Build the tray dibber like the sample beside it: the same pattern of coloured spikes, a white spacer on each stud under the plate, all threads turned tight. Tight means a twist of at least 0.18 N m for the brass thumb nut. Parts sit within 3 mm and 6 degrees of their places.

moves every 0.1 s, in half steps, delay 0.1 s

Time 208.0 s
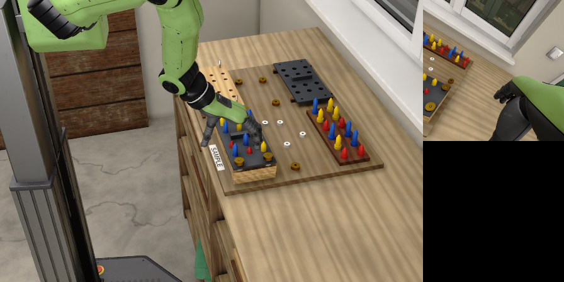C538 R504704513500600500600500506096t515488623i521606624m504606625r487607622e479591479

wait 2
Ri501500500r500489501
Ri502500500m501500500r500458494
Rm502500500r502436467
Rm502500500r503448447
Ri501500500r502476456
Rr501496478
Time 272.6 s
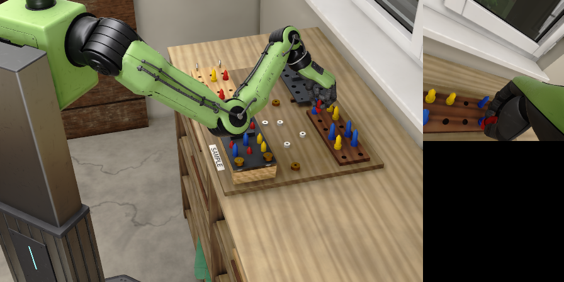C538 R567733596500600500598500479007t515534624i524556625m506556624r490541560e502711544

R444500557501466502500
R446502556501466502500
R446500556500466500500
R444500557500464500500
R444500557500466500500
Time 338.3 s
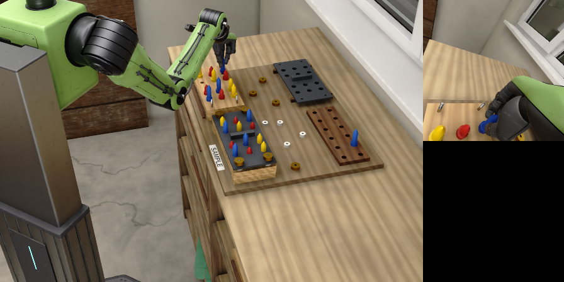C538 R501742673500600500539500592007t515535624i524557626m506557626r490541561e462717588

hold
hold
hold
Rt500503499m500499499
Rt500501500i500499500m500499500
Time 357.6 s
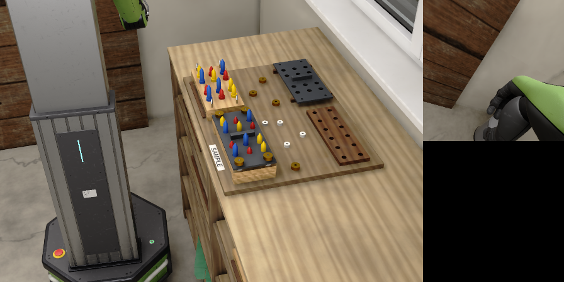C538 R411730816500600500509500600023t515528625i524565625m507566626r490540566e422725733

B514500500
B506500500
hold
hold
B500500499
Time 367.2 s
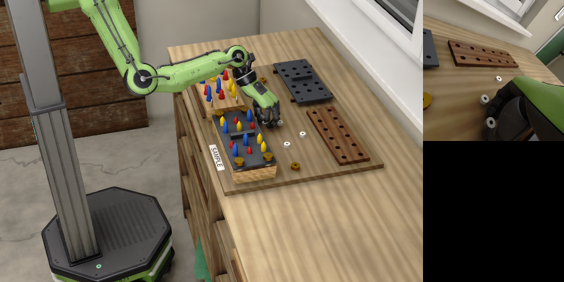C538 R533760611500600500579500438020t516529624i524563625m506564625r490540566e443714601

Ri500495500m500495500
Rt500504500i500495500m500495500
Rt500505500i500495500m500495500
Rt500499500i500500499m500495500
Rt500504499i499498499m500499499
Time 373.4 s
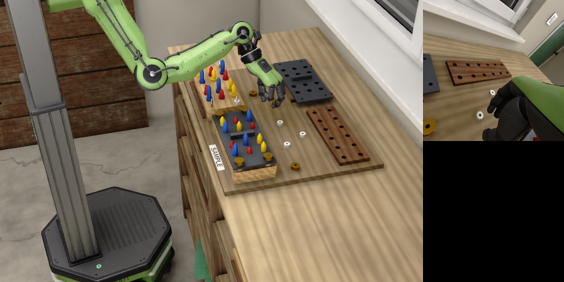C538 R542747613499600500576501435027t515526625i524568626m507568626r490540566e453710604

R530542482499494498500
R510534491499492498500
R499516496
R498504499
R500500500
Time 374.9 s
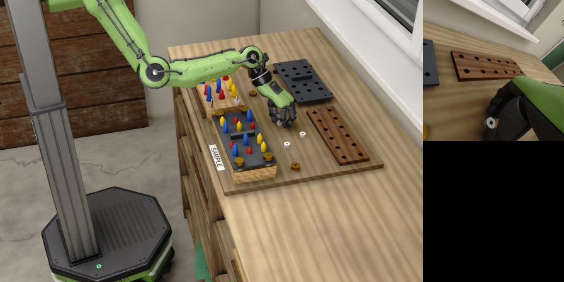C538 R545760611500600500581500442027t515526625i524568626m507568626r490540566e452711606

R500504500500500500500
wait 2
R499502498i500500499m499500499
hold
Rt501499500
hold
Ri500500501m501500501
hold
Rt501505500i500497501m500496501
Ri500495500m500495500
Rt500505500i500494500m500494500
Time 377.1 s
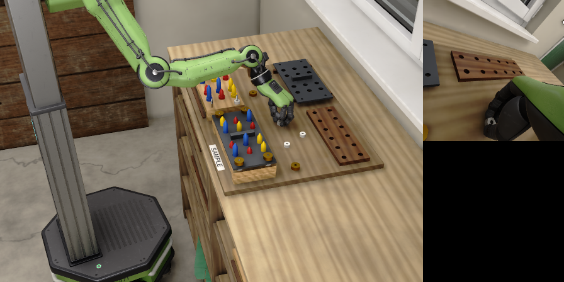C538 R544756611500600500580500440010t516533625i524557625m507558626r490540562e452711606

R482450529500500500500
R466452552500490500500
R455462570500478500500i499497499r500501498
R450470582500470500500
R449476585501466502500
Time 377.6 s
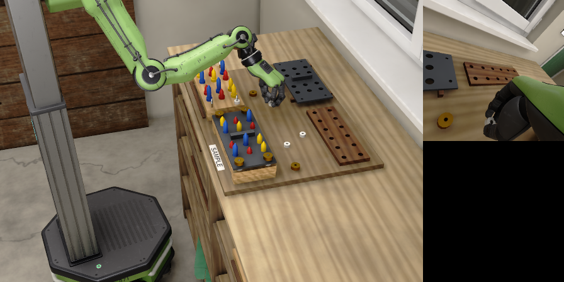C538 R534746628501600500589499454010t516533624i524557625m507558626r490541559e447715607

R450478582501466502500
R452476582501466502500
R453478579501466502500
R455478577500466500500
R454478575500466500500
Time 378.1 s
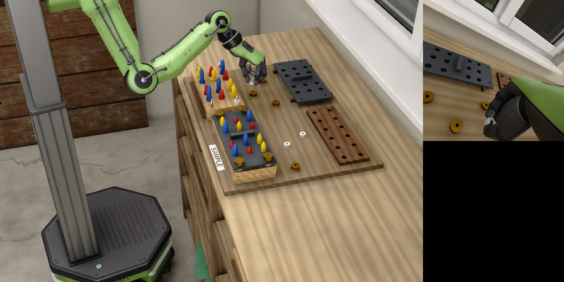C538 R521739648500600500599500485010t516533624i524557625m507558626r490541559e440721615

R453478573500466500500
R455480572500466500500
R457480572501466502500
R459480569501466502500
R460480569500466500500
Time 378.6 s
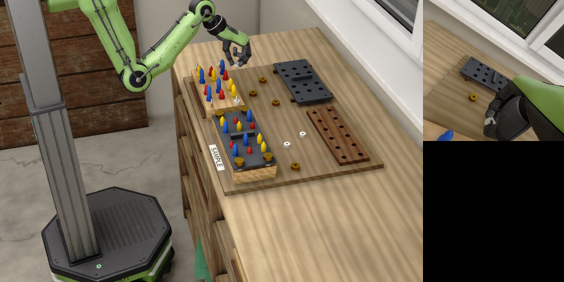C538 R510733666500600500599500517010t516533624i524557625m507558626r490541559e434725629

R460480567500466500500t499507498i500498500r500501500
R460480567500466500500
R462496560501468502500
R468522552501474502500
R478542536500482500500t498505499
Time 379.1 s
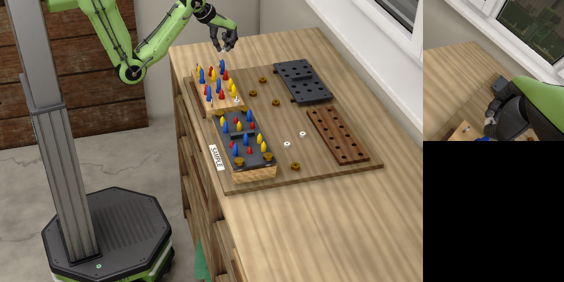C538 R500734681500600500590500543010t516533624i524558626m507559626r490542559e426727644

R489550518
R495540506r500499501
Rt500506499
hold
R500500500500500500500
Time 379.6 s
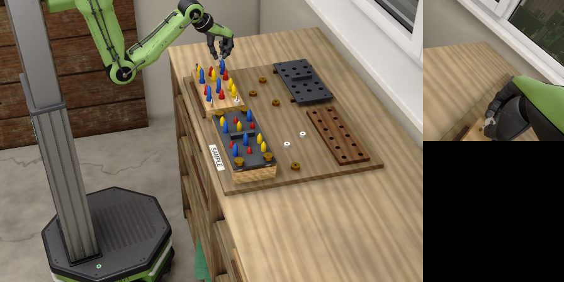C538 R499740683500600500589500545010t515533625i524557626m507558626r490541560e421728645

R500500500
R500502500
R500506500
R498510501
R498512501
R498510501
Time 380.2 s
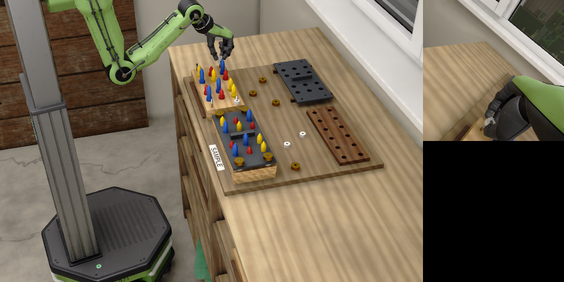C538 R499742683500600500589500545010t515533625i524557626m507558626r490541560e420728644

hold
hold
hold
R500512500
R500526500
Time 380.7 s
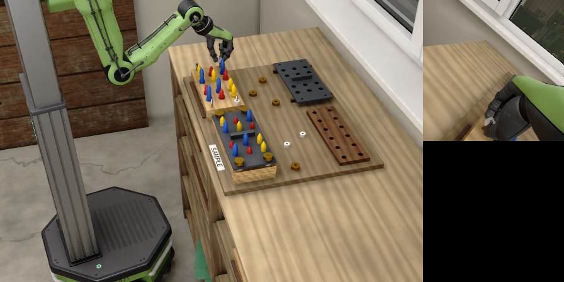C538 R499744683500600500589500545010t515533625i524557626m507558626r490541560e419728644

R500530500
R500528500
R500518500
hold
hold
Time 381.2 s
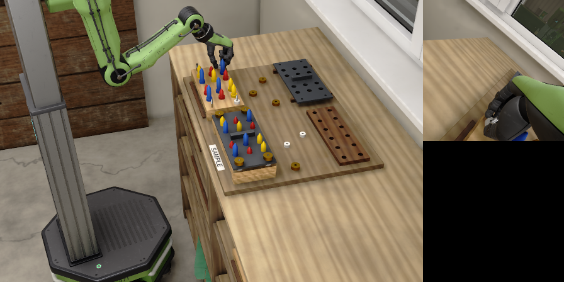C538 R499749683500600500589500545010t515532625i524557626m507558626r490541560e417728643

Rt500507498
Rt501507498m499495498
Rr500501499
hold
Rt500504499i500499500m500498499
Rt499500500i500499500m501500500r500499501
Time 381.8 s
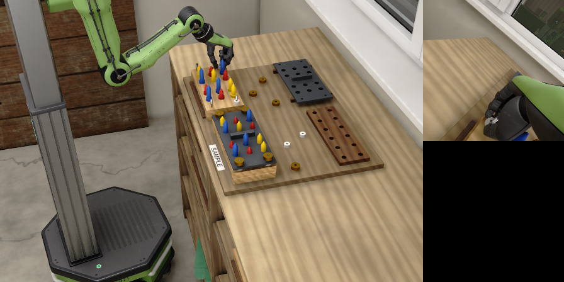C538 R499749683500600500589500545010t516533625i524557626m506558626r490542559e417728643

Rt499498500i500502500m501502500
Rt500497500i500503500m500503500
Rt500496500i500505500m500504500
Rt500492500i500510500m500509500r500500501
Rt499491500i500511500r500500503
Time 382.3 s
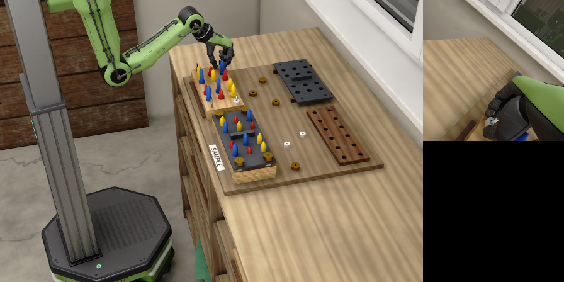C538 R499749683500600500589500545019t516529625i524562626m506563626r490541560e417728643

Rt499492499i499510499r500499504
Ri499507499r500499504
Ri500501499r500500503
R500488500t500503500i500497500
R500466500t500504501
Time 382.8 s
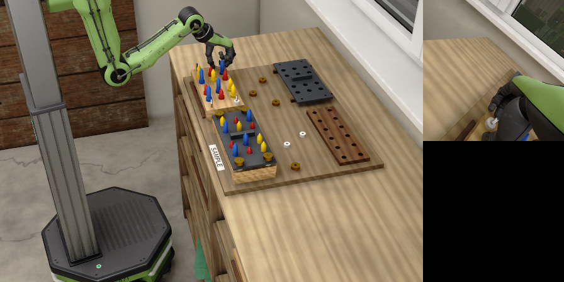C538 R499748683500600500589500545033t515521624i524571625m507568626r490540565e417728643

R502440499i500497501m500500499
R503420497500502500500t500502500
R514424483500510500500m500499500
R528448462500522500500
R538476446500530500500
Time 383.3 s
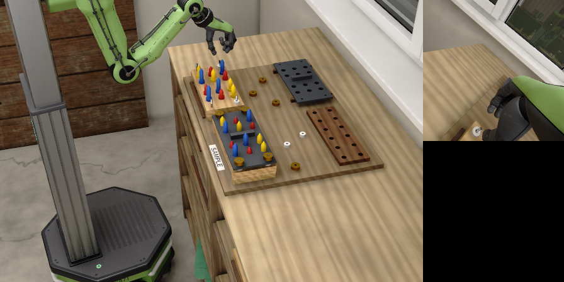C538 R502731679500600500592500538028t515525624i524568626m506568625r490540566e428727643

R541498437500534500500
R543510436500534500500
R545512436500534500500
R545514434498534501500
R546514433500534500500
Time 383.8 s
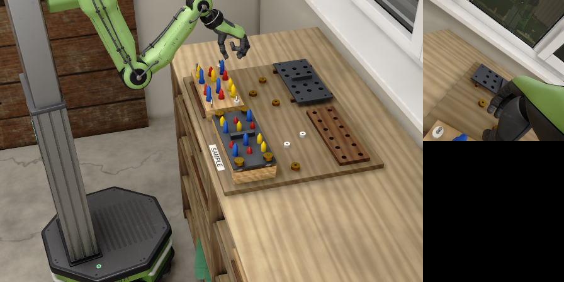C538 R512733664500600500599500510027t515525624i524568626m506568626r490540566e436724627

R548514431500534500500
R548512431500534500500
R547512429500534500500
R547514429499534498500
R549514426499534498500
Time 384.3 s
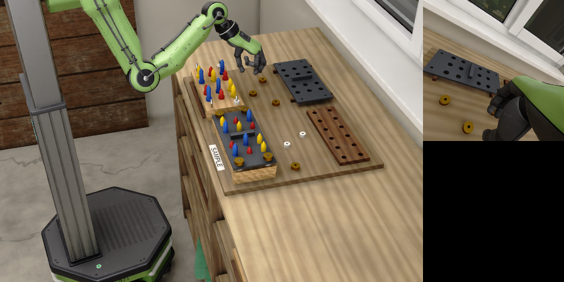C538 R526737644500600500597500475027t515525624i524568626m506568626r490540566e444719615

R550514424500534500500
R553516421500534500500
R556516418500534500500
R556516416500534500500
R557516413499530498500
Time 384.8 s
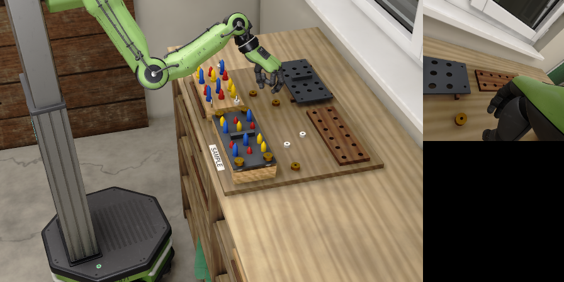C538 R541742623500600501584501446027t515525624i524568626m506568626r490540566e453712609

R556516411499526498500
R556516411499524498500
R556516416500520500500
R552516419500514500500
R541522435
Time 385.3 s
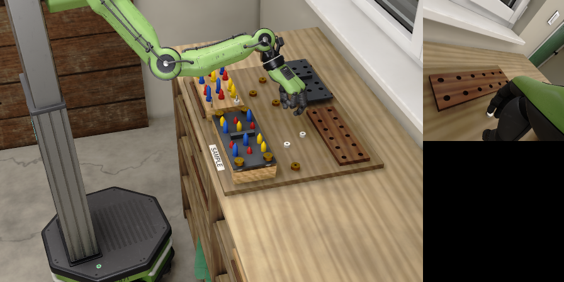C538 R557747600500600501571501429027t515525624i524568626m506568626r490540566e465702607

R522532462499498498500
R508530485499494498500
R501516496
hold
hold
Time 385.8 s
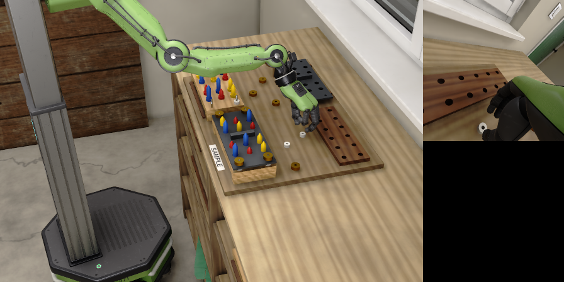C538 R560752595500600500572500431027t515525624i524568626m506568626r490541566e467700608

hold
R498508501500498500500
R499516502500496500500
R499526502500494500500
R501528502500494500500
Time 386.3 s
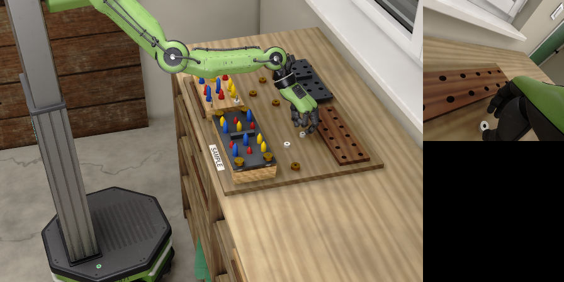C538 R560755595501600500574500432027t515525624i524568626m506568626r490540566e467701608

R499526502500494500500
R501520502500496500500
R500512500
hold
hold
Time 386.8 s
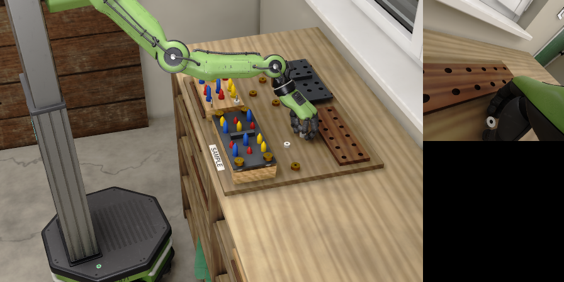C538 R560760595500600500576500435027t515525624i524567626m506567625r490540566e467701609

Rt500504500i500494500m500495500
hold
Rt500504500i500494500m500494500
Rt500504500i500493499m500494499
Rt500504500i500494500m500494500
Rt500504500i500494500m500495500
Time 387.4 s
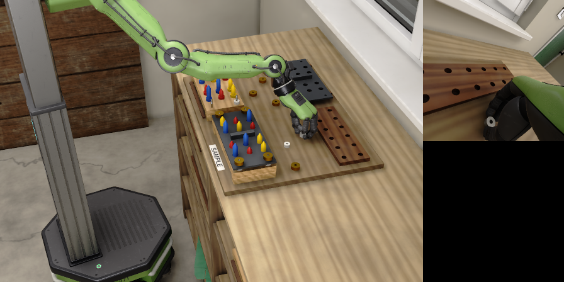C538 R560760595500600500576500435013t515531624i524558626m506558625r490540566e467701609

Rt500499500i500499500m500495500
Rt500502499i499498499m500499499
Rt501507498i499496498m500498498r500500498
Ri499497499m500500499r500500497
R500492500m500499499
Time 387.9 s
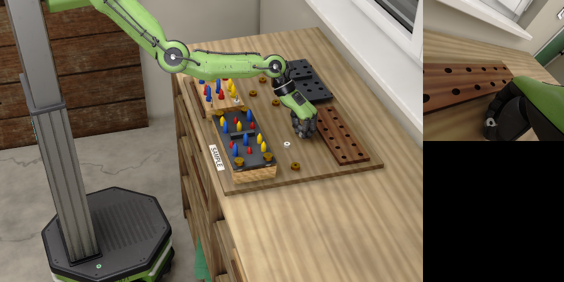C538 R560760596500600500576500435011t515531624i524557625m507557625r490541564e467701609

R500474500500504500500t500506499m500498500r500500497
R499450498500510500500m499497499r500500497
R500426500500514500500
R495410506500516500500
R488402514500516500500m500498499r500501498
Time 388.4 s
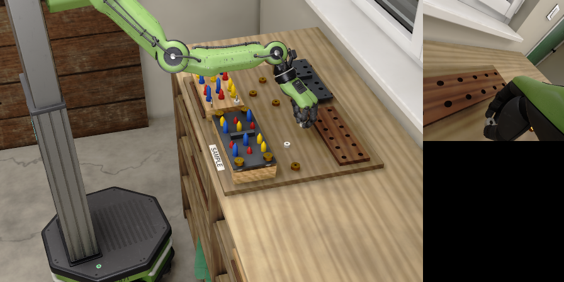C538 R559745596500600500569500428011t515532624i523557626m506557625r490541560e467699607

R470420532
R448454556
R430482572501494502500
R425496577501486502500
R424500580501480502500
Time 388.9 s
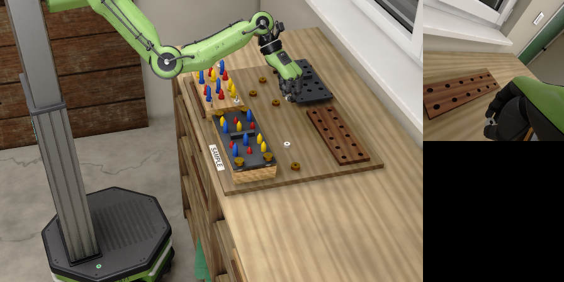C538 R545733610501600500569499428011t515532624i523557626m506557625r490542559e460705604

R424502580501474502500
R427504581501468502500
R430504578501466502500
R433502575501464502500
R438502569501464502500
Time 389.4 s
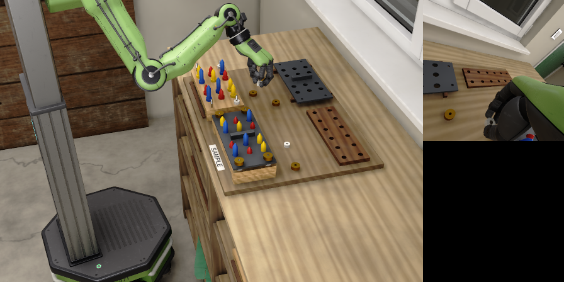C538 R526733630500600500587499450011t515532624i523557626m506557625r490542559e446715606

R441502566501464502500
R442502564501464502500
R444502561502464499500
R445500561502466499500
R445500559501466502500
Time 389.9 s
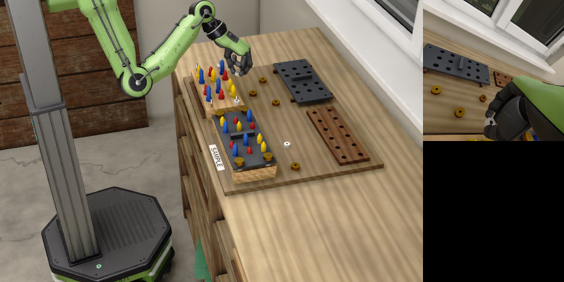C538 R509733647501600500599500484011t515532624i523557626m506557625r490542559e435722612

R447500558501464502500
R447502558500464500500t499505498
R449500558500466500500
R448500556501466502500
R448500556501466502500
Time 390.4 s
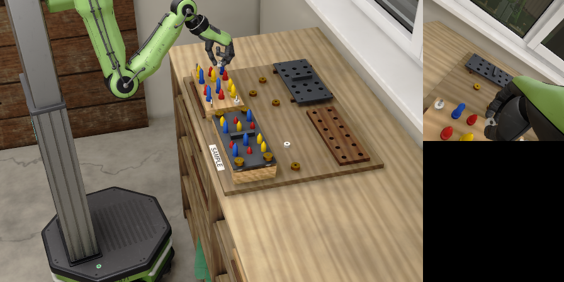C538 R497733660500600500599500514011t514532624i523557626m506557625r490542559e423727623

R448500556500464500500
R448500556500464500500
R448504554501466502500
R449514553501466502500
R461526543500474500500
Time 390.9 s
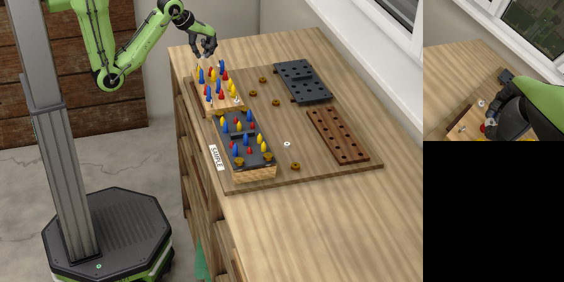C538 R483734675500600500589500545011t514532624i523557626m506557625r490542559e409729640

R477538526502486499500
R491536511
R497518503500498500500
R500504500
hold
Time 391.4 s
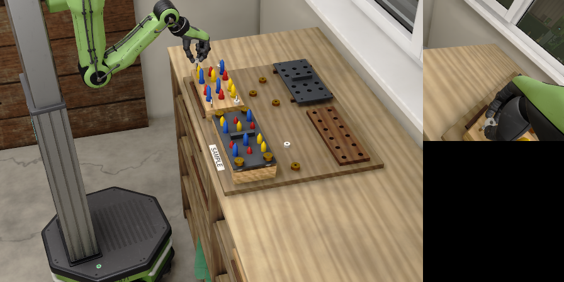C538 R480740678500600500586500551011t514532624i523557626m506557625r490542559e401728642

hold
R498504501
R498510501
R498512501
R500510500
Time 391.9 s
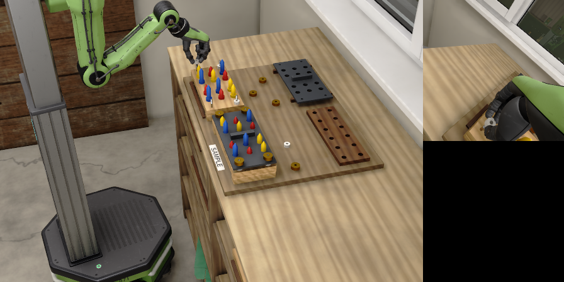C538 R480742678500600500586500551011t514532624i523557626m506557625r490542559e400728642

R500506500
R500504500
hold
hold
R500512500
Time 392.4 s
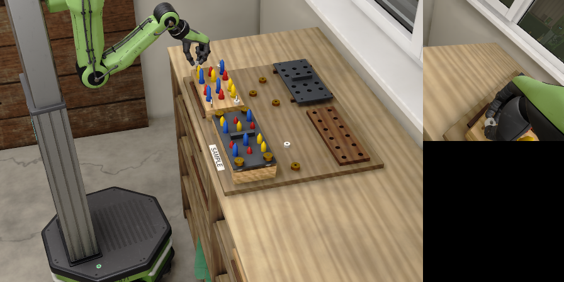C538 R480743678500600500586500551011t514532624i523557626m506557625r490542559e400728642

R500524500500502500500
R500530500
R500528500500502500500
R500518500
hold
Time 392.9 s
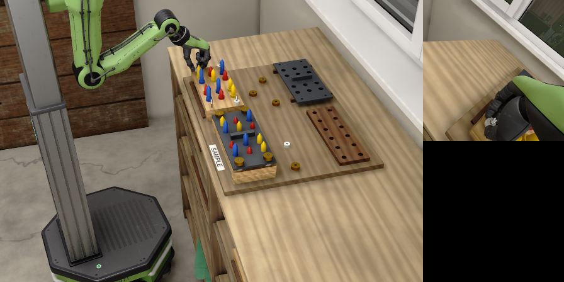C538 R480749678500600500587500550011t514532624i523557625m506557625r490542559e397728640

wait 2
Rt500504499
Rt500501500i500499500m500499500
Rt500499500i500501500m500501500
Rt500498500i500503500m500502500
Rt500497500i500504500m500504500
